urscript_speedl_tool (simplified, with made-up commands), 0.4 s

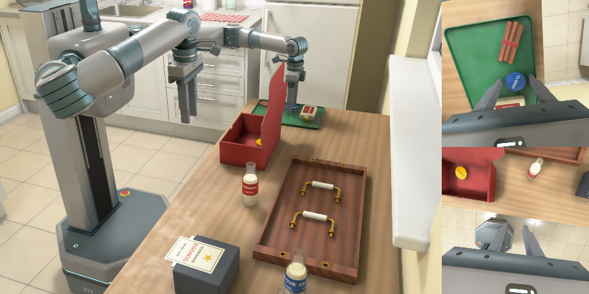R -98 483 1013, 0 100 1, -34 1 -94, 40. L 293 693 1527, 0 100 0, 34 0 94, 76. Base. Camera 714, -1 50 86, 100 1 0

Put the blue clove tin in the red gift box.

right: speedl(in_tool([0.000, 0.000, 0.000, 0.00, 0.00, 0.00]), a=5)
right: rq_move(175)
left: speedl(in_tool([0.000, 0.000, 0.000, 0.00, 0.00, 0.00]), a=5)
left: rq_move(158)
set_base([0.000, 0.000, 0.000])
